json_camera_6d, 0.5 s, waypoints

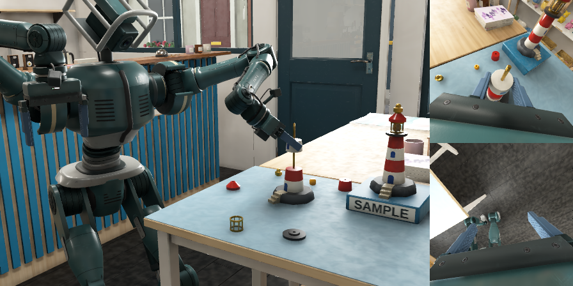R -344 -16 1042, 3 97 24, -80 16 -57, 110. L 227 2 1364, 77 57 27, 16 23 -96, 45. Base. Camera 497, -3 -97 -24
{"right": {"position": [-0.344, -0.016, 1.042], "rotation": [0.595, 0.175, -0.785, -0.803, 0.164, -0.572], "gripper": 0.110}, "left": {"position": [0.227, 0.002, 1.364], "rotation": [0.612, -0.787, -0.086, 0.164, 0.233, -0.959], "gripper": 0.045}, "base": [0.000, 0.000, 0.000]}

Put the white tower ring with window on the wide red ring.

{"right": {"position": [-0.344, -0.016, 1.042], "rotation": [0.595, 0.175, -0.785, -0.804, 0.164, -0.572], "gripper": 0.110}, "left": {"position": [0.228, 0.053, 1.376], "rotation": [0.614, -0.785, -0.090, 0.157, 0.233, -0.960], "gripper": 0.035}, "base": [0.000, 0.000, 0.000]}
